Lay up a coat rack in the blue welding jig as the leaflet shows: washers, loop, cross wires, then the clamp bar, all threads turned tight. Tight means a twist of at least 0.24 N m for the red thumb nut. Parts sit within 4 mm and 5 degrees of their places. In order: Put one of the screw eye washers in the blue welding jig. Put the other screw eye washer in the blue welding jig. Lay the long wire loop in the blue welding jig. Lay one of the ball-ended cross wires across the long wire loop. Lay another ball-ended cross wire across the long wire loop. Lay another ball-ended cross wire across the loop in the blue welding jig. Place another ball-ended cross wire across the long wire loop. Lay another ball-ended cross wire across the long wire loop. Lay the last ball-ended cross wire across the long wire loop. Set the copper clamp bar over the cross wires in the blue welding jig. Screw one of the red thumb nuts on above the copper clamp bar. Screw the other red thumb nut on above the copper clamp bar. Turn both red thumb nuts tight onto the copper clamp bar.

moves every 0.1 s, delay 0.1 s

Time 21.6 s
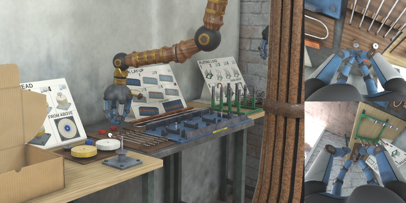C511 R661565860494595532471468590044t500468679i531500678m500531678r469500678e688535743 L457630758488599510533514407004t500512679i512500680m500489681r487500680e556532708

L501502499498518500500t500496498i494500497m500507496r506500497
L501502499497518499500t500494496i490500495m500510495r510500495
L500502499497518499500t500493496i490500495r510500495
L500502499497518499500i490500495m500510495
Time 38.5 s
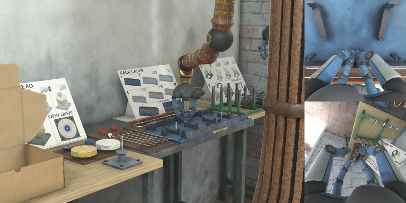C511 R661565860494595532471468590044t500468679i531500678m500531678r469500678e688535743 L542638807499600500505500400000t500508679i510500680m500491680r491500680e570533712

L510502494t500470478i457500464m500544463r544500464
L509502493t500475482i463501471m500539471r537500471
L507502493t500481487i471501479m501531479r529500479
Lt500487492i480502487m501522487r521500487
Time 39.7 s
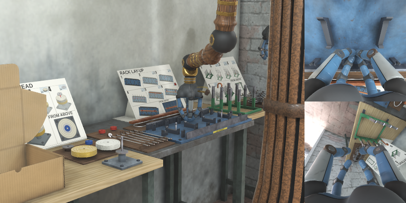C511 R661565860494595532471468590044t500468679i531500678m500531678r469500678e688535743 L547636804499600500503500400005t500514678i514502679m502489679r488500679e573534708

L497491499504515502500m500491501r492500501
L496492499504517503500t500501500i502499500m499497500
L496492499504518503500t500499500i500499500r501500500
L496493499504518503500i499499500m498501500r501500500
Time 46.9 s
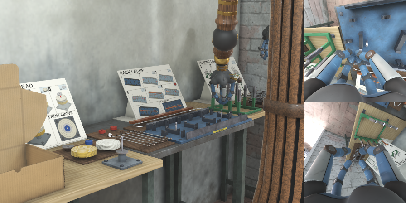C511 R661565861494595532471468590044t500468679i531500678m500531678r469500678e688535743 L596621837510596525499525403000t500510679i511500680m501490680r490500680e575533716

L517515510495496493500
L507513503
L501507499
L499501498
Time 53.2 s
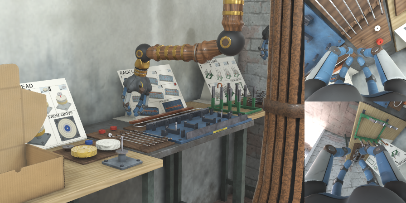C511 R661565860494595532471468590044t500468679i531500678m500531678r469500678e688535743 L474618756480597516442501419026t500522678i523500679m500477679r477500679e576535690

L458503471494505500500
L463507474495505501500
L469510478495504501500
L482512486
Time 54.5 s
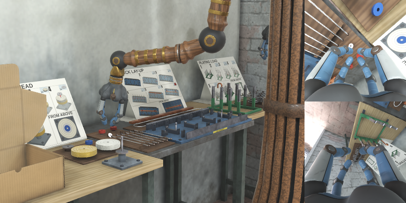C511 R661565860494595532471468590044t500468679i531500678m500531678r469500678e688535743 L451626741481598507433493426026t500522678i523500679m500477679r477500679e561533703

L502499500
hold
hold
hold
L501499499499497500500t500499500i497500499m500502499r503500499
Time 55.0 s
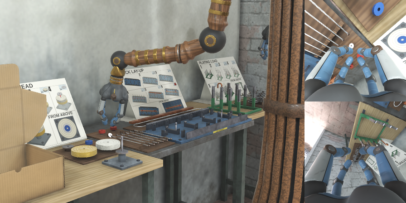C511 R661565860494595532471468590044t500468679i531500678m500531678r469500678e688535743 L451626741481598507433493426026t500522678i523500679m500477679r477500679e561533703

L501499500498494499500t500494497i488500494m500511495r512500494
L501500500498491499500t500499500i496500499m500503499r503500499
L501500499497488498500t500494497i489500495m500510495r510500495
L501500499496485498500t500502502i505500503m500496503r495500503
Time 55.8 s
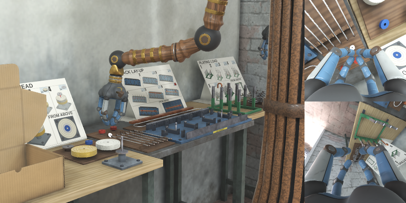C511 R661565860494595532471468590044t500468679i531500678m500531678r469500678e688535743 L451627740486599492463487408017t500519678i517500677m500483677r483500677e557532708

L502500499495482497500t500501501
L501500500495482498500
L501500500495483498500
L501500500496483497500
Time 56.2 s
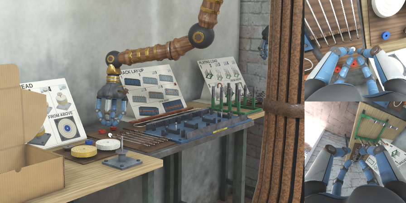C511 R661565860494595532471468590044t500468679i531500678m500531678r469500678e688535743 L452627740493598482488481402021t500521679i520500678m500480679r480500679e551530714

L501500499496483497500
L501501499495483498500
L501501499495483498500
L501500500495483497500
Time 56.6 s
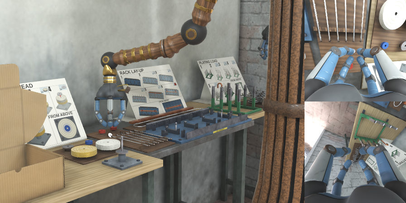C511 R661564860494595532471468590044t500468679i531500678m500531678r469500678e688535743 L452628740502597475513475404021t500521679i520500678m500480679r480500679e544526721

L500500500495482497500
L500500499496482497500
L501500499496483498500
L501500499495483498500
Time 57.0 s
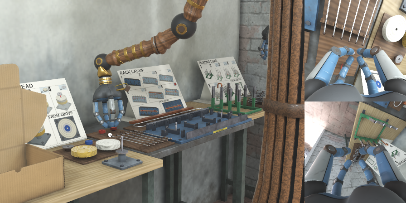C511 R661565860494595532471468590044t500468679i531500678m500531678r469500678e688535743 L452629739514595470537467413021t500521679i520500678m500480679r480500679e534520727

L501500499496484498500
L501501499497486498500
L501503499497488498500
L501507500498493499500
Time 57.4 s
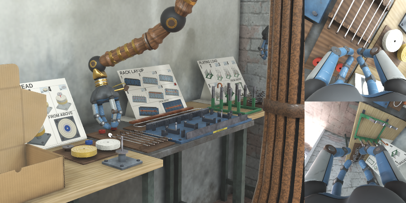C511 R661564860494595532471468590044t500468679i531500678m500531678r469500678e688535743 L453630739524592469555461426021t500521679i520500678m500480679r480500679e523513730

L501509499499497500500
L502509499
L502506498e466474494
L505504497e488492497
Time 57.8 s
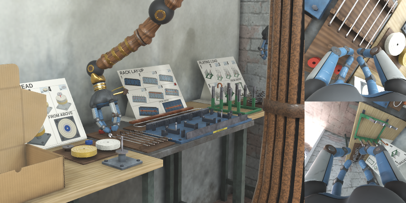C511 R661564860494595532471468590044t500468679i531500678m500531678r469500678e688535743 L453635739526591468558459430021t500521679i520500678m500480679r480500679e510505729

L506501494e519517500
L509499493501501500500e534528502
L508497493502503501500e534526501
L506496496503507503500e536525498
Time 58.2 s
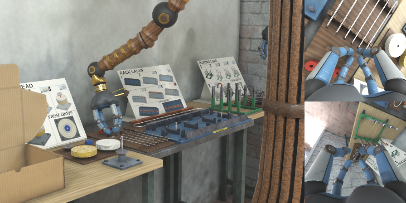C511 R661564860494595532471468590044t500468679i531500678m500531678r469500678e688535743 L454635737525592469557460428021t500521679i520500678m500480679r480500679e514508729

L503495499505511505500e538524496
L501494500506514506500e538523493
L501494500507515506500e537522489
L501494500507516506500
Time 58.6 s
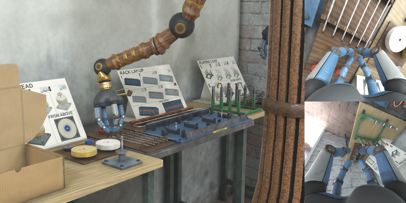C511 R661565860494595532471468590044t500468679i531500678m500531678r469500678e688534743 L454634737514595473547470417021t500521679i520500678m500480679r480500679e532519726

L500494500507516506500
L500494500508516506500
L500495500508516507500
L500495500508515507500
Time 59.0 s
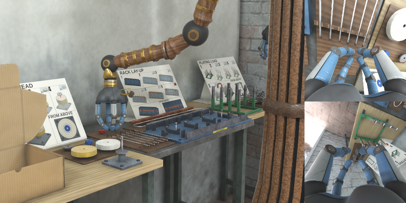C511 R661565860494595532471468590044t500468679i531500678m500531678r469500678e688535743 L454632738500598483527483405021t500521679i520500678m500480679r480500679e545527719

L500494500508515506500
L500494500508516506500
L500494500507516507500
L499495500507514506500
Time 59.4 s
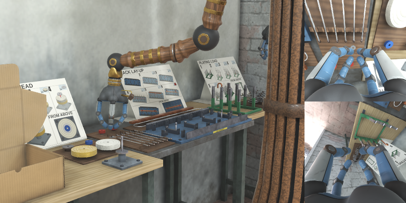C511 R661565860494595532471468590044t500468679i531500678m500531678r469500678e688535743 L453629738488599495505496400021t500521679i520500678m500480679r480500679e555531710

L500496500506511505500
L500497499505509504500
L500497499504506503500
L501498499502503501500
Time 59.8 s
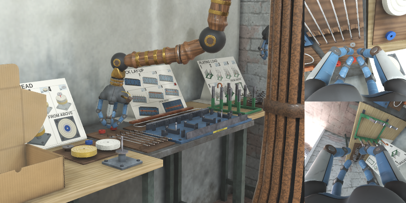C511 R661565860494595532471468590044t500468679i531500678m500531678r469500678e688535743 L452628739482598506488503401021t500521679i520500678m500480679r480500679e561533704

hold
hold
hold
L501501499500498499500t500495500i496500500m500505500r504500500
L502504499499497497500
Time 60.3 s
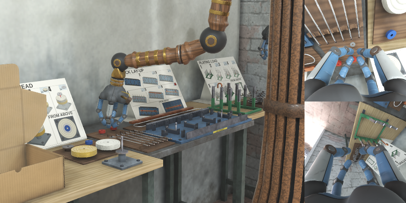C511 R661565860494595532471468590044t500468679i531500678m500531678r469500678e688535743 L452628739481598507487504401021t500521679i520500678m500480679r480500679e562533703

L503508498498494493500t500495500i496500500m500505500r505500500
L504511497498492490500t500495500i495500500m500506500r505500500
L504511498498491490500t500495500m500505500r505500500
L504511498497492491500t500495500i495500500m500506500r505500500
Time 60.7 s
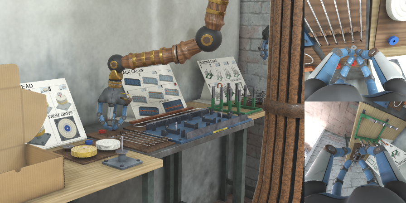C511 R661564860494595532471468590044t500468679i531500678m500531678r469500678e688535743 L453632738490599504495503400010t500515679i516500679m500485679r484500679e556532707

L504509498498495494500t500494500i495500500m500506500r506500500
L503508499499497497500t500494499i494500499m500507499r506500499
L502508499i493500499r507500499
L502508499i495500498m500507497r506500497
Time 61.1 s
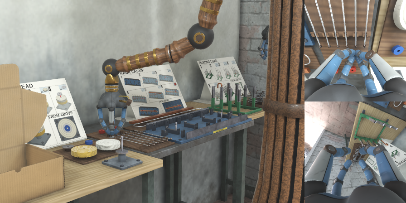C511 R661565860494595532471468590044t500468679i531500678m500531678r469500678e688535743 L455636738500600500504500400002t500511681i513500680m500489681r488500681e550530712

L502507501t500493497i492500496m500510495r509500495
L502504504i492500495r509500495
L504503506
L506502507t500493496
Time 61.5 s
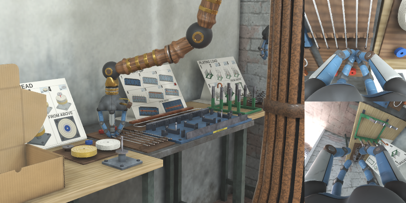C511 R661564860494595532471468590044t500468679i531500678m500531678r469500678e688535743 L455639738499600500505500400000t500510681i512501681m500491681r488500680e549529713

L508502508m499508496
L508502510r508498496
L506502511t500493496m499507496r507497496
L504502511i493500496
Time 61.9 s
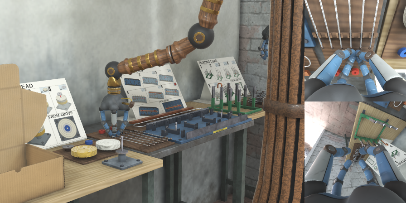C511 R661565860494595532471468590044t500468679i531500678m500531678r469500678e688535743 L457639741499600500505500400000t500511681i512501680m500491681r489501680e550530713

L503502510t500491495i489500494m499511493r511498494
L502502509r511499494
L501502509
L501502508
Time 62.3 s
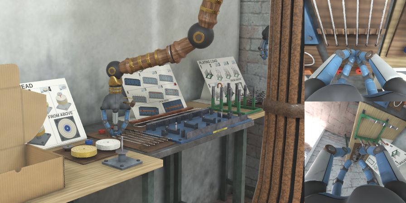C511 R661565860494595532471468590044t500468679i531500678m500531678r469500678e688535743 L458639745499600500505500400000t500510680i512501680m500491680r489500680e550529714

L501502506i489499494m500512494r512500494
hold
hold
hold
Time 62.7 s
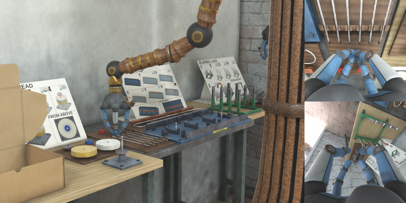C511 R661565860494595532471468590044t500468679i531500678m500531678r469500678e688535743 L458639748499600500505500400000t500510680i512500680m500491680r489500680e549529715

L502497499
L502491499500501500500t500496497i494500496m499506496r506500496
L500486499501504502500t500504499i502500498m500496498r498500498
L499484498502507505500t500511499i508500498m500490498r492500498
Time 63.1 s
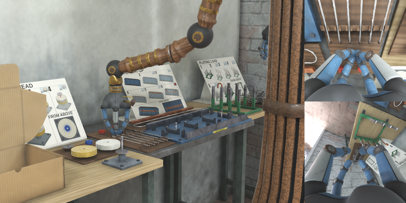C511 R661565860494595532471468590044t500468679i531500678m500531678r469500678e688535743 L458638748499600500504500400000t500510680i512500680m500491681r488500680e550529715

L498485497502510507500i508499499m500490499r492500499
L497486497503512509500
L497487498503511509500
L498489497502510508500m500498500
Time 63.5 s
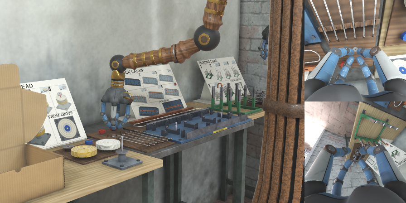C511 R661564860494595532471468590044t500468679i531500678m500531678r469500678e688535743 L456631747490599504490503401019t500520679i520500678m500481679r481500679e557532709

L498492498501507505500
L499495498501504503500
L500498499501502502500
hold
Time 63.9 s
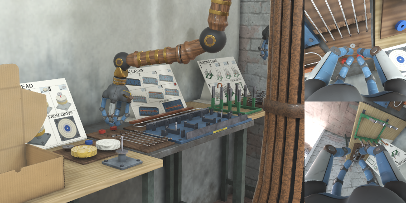C511 R661565860494595532471468590044t500468679i531500678m500531678r469500678e688535743 L455628747482598508479504402022t500521679i521500679m500479679r480500679e562533704

hold
hold
L501500500500498499500
L500503500499496497500
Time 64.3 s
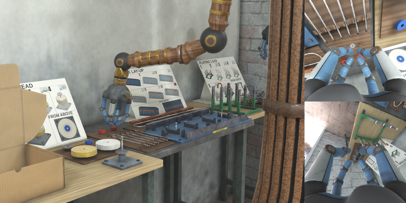C511 R661564860494595532471468590044t500468679i531500678m500531678r469500678e688535743 L455628747482598508478504402022t500521679i521500679m500479679r480500679e562533704

L500506501499493495500
L501509501498491493500
L501511501497489491500
L500512501497488491500
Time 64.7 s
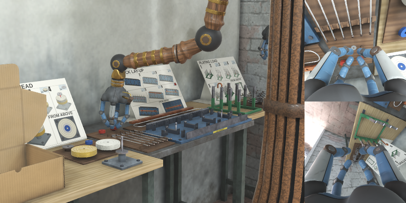C511 R661565860494595532471468590044t500468679i531500678m500531678r469500678e688535743 L455632747490599504490503401022t500521679i521500679m500479679r480500679e557532708

L500511501498490493500
L501509501499493495500
L502508500499496497500
L501508500
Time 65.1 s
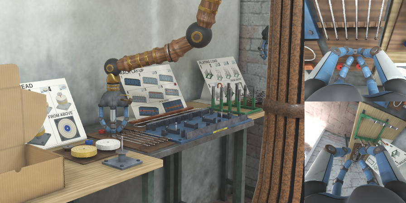C511 R661565860494595532471468590044t500468679i531500678m500531678r469500678e688535743 L455637748499600501504501400022t500521679i521500679m500479679r480500679e549529715

L501508499
L501506499
hold
L501500500500500500500
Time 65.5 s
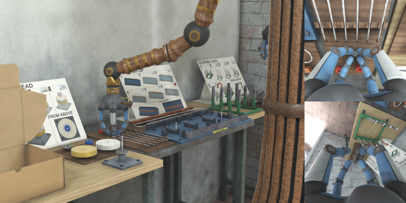C511 R661564860494595532471468590044t500468679i531500678m500531678r469500678e688535743 L455640747500600500505500400021t500521679i521500679m500479679r480500679e546528717

hold
hold
Lt500495500i496500500m500505500r505500500
hold
L501501500t500495500i495500500r505500500
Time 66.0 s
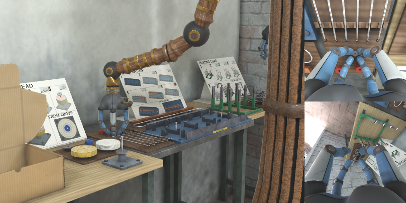C511 R661565860494595532471468590044t500468679i531500678m500531678r469500678e688535743 L455640748500600500505500400020t500520679i520500679m500480679r480500679e546528717

Lt500495500i495500500m500505500r505500500
Lt500495500i495500500m500505500r505500500
L502500500t500495500i495500500m500505500r505500500
Lt500495500i495500500m500505500r506500500
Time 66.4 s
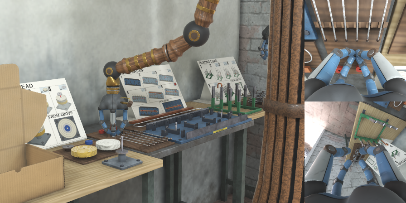C511 R661565860494595532471468590044t500468679i531500678m500531678r469500678e688535743 L455640748500600500505500400007t500513679i515500679m500486679r487500679e546528717

Lt500494500i494500500m500506500r506500500
Li493500499m500507499r506500499
Lt500492495i489500494m500510494r511500494
Lt500481487i474500481m500526481r527500481
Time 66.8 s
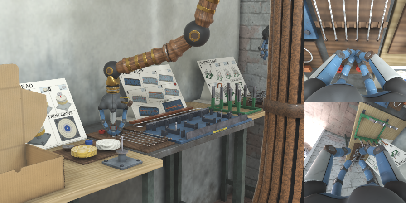C511 R661565860494595532471468590044t500468679i531500678m500531678r469500678e688535743 L455639748500600500505500400003t500511681i512500681m500488681r489500681e546528717

L501502499t500472478i461500467m500539467r540500466
L501500499t500469477i458500464m500542464r543500463
hold
hold
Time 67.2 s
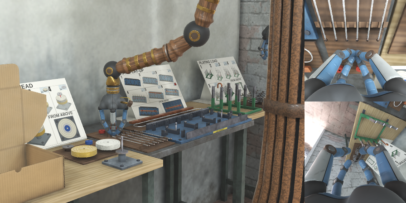C511 R661565860494595532471468590044t500468679i531500678m500531678r469500678e688535743 L455640748500600500505500400001t500510680i512500680m501489680r489500680e546528717

hold
L501495499
L501489500
L500479501
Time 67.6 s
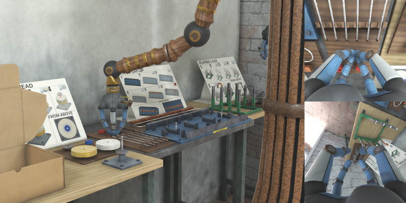C511 R661565860494595532471468590044t500468679i531500678m500531678r469500678e688535743 L455638748500600500505500400001t500510680i512500680m501489680r489499680e547528716

L498472502
L498475501
L500484501
L501492501
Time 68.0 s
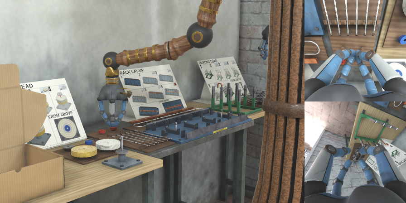C511 R661564860494595532471468590044t500468679i531500678m500531678r469500678e688535743 L455629748500600500504500400001t500510680i512500680m501489680r489499680e549529715

hold
hold
hold
L502493499
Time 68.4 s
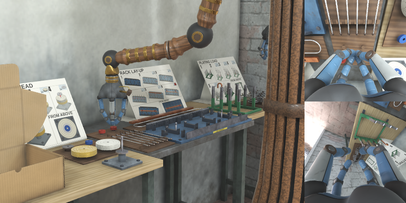C511 R661565860494595532471468590044t500468679i531500678m500531678r469500678e688535743 L454628749500600500504500400001t500510680i512500680m501489680r489499680e549529715

L506487499501500502500
L517485498503500506500
L529486496505500509500
L538489496506500511500
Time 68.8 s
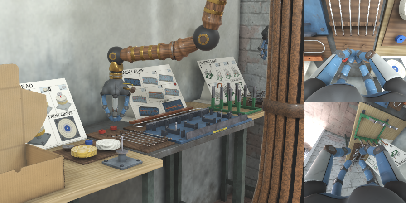C511 R661565860494595532471468590044t500468679i531500678m500531678r469500678e688535743 L459623748494600503505503400001t500510680i512500680m501489680r489499680e556531710

L542493496506500511500
L544496496506501509500
L548497497505501506500
L552499498503500503500
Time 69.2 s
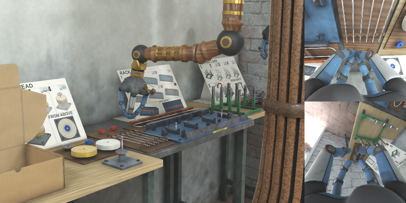C511 R661564860494595532471468590044t500468679i531500678m500531678r469500678e688535743 L476619747480597511503511401001t500510680i512500680m501489680r489499680e576535688

L554501498498500500500
L553502498493500498500
L550504499488499497500e511498492
L546507499484498497500
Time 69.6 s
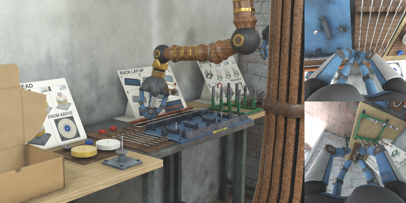C511 R661565860494595532471468590044t500468679i531500678m500531678r469500678e688535743 L499620746479598505504505400001t500510680i512500680m501489680r489499680e587533672

L539512499483498497500
L531516500485499497500
L518516500491500498500
L507513499
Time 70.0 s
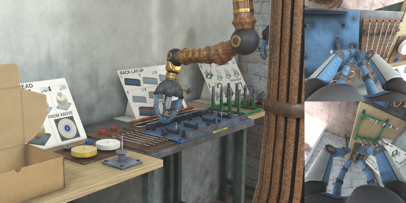C511 R661565861494595532471468590044t500468679i531500678m500531678r469500678e688535743 L515625745482597483505483402001t500510680i512500680m501489680r489499680e587533675

L502507498
L501502499
hold
hold
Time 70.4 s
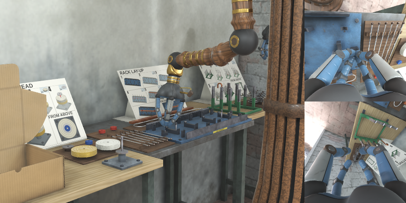C511 R661564860494595532471468590044t500468679i531500678m500531678r469500678e688535743 L515628744483597481505482402001t500510680i512500680m501489680r489499680e587533676

L500505499500499500500
L500510499
L500510499
L501508499
